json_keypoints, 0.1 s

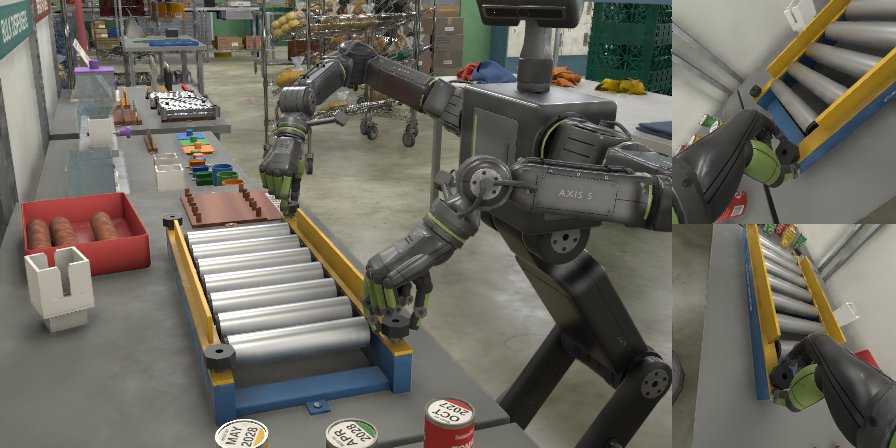R 464 -163 1027, -2 0 -100, 57 82 -1, 23, tips 13 20 124, 15 69 125, 7 45 63, -10 43 56, -22 42 51. L 465 394 1029, 0 0 -100, -99 16 0, 23, tips 18 -19 125, 15 -70 125, 7 -45 63, -10 -43 56, -22 -42 51. Base. Camera 803 1180 1457, -29 -90 -32, -95 31 0
{"right": {"points": [465.4, -162.4, 1146.6, 451.3, -180.2, 1026.8, 475.8, -145.2, 1026.4], "thumb": [13.0, 19.5, 124.1], "index": [14.6, 69.5, 125.3], "middle": [6.7, 45.1, 62.5], "ring": [-10.5, 43.1, 55.7], "little": [-22.0, 41.7, 50.8]}, "left": {"points": [464.5, 394.0, 1149.4, 443.3, 397.3, 1029.3, 486.2, 390.2, 1029.4], "thumb": [18.0, -18.8, 124.5], "index": [15.4, -69.5, 125.3], "middle": [6.5, -44.9, 62.5], "ring": [-10.5, -43.1, 56.2], "little": [-22.1, -41.7, 51.0]}, "base": [0.0, 0.0, 0.000]}

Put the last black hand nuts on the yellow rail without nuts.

{"right": {"points": [465.6, -162.4, 1146.3, 449.4, -183.3, 1026.6, 478.2, -142.3, 1026.1], "thumb": [13.0, 13.5, 124.2], "index": [14.6, 77.5, 125.3], "middle": [6.7, 44.1, 64.5], "ring": [-10.2, 42.7, 55.9], "little": [-22.0, 40.7, 51.8]}, "left": {"points": [464.7, 395.2, 1149.0, 440.0, 399.2, 1028.9, 490.3, 390.9, 1029.1], "thumb": [17.0, -12.8, 124.5], "index": [15.4, -77.5, 125.3], "middle": [6.5, -44.9, 64.5], "ring": [-10.5, -42.1, 57.2], "little": [-21.4, -41.0, 51.5]}, "base": [-0.1, 0.1, 0.000]}
